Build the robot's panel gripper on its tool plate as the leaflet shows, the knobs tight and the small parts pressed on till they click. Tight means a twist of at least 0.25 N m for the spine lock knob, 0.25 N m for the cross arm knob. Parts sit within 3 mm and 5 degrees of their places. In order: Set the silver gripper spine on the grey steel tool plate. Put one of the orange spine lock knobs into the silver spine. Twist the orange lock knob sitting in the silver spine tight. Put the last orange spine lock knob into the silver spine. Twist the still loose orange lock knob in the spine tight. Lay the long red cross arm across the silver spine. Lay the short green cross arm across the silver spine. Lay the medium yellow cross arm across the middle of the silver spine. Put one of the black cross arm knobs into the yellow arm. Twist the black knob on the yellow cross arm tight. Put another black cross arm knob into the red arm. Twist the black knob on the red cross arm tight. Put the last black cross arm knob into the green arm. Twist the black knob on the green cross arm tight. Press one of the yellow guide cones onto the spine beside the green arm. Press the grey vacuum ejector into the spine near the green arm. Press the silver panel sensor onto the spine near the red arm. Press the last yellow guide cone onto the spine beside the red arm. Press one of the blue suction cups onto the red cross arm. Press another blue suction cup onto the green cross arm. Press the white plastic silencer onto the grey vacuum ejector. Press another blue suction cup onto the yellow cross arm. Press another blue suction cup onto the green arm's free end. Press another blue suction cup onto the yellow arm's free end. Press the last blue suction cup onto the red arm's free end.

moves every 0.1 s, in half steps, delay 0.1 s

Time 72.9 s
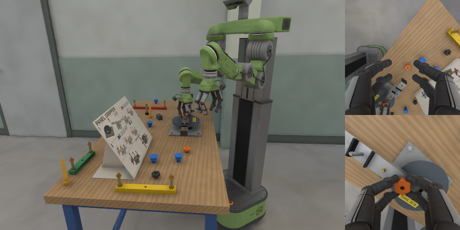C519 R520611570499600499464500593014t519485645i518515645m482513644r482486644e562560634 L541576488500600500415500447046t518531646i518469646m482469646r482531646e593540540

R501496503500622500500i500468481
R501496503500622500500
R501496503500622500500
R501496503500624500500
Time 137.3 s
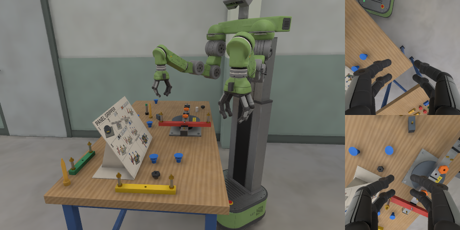C519 R482579588500600500593500538033t519475646i518525646m482525646r482475646e540544631 L559568444500600500566500425048t518532647i518468647m482468647r482532647e592533508

R491492514502512501500 L503500505
R498496506
L503498505
hold
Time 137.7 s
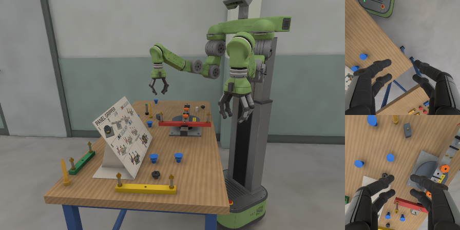C519 R479577591500600500596500527033t519475646i518525646m482525646r482475646e538542632 L559568444500600500566500425048t518532647i518468647m482468647r482532647e592533508

hold
hold
L500496506
R501500503 L500496508
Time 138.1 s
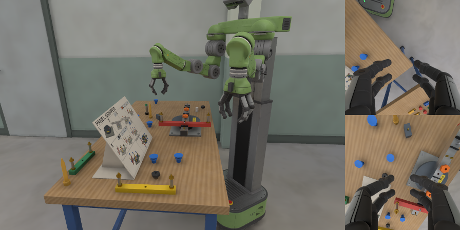C519 R479578591500600501596500527033t519475646i518525646m482525646r482475646e538542632 L559568444500600500566500425048t518532647i518468647m482468647r482532647e592533508

hold
hold
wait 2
B496498502
B491496505
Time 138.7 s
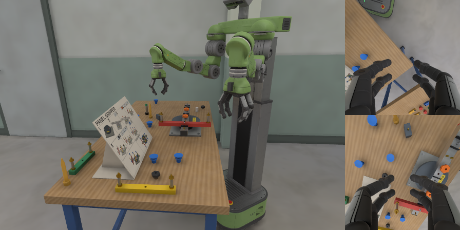C519 R479578591500600501596500527033t519475646i518525646m482525646r482475646e538543632 L559568445500600500566500425048t518532647i518468647m482468647r482532647e592533509

B484493509
B479490511
B473487514
B468485517
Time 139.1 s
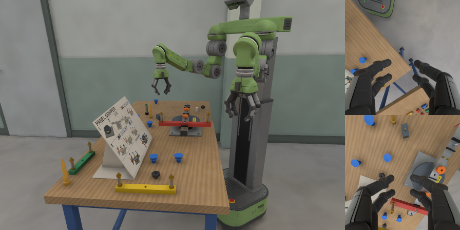C519 R484578593500600501595500530033t519475646i518525646m482525646r482475646e542543635 L568568449501600500568500427048t518532647i518468647m482468647r482532647e599532513

B463483520
B458480522
B454478524
B449475527
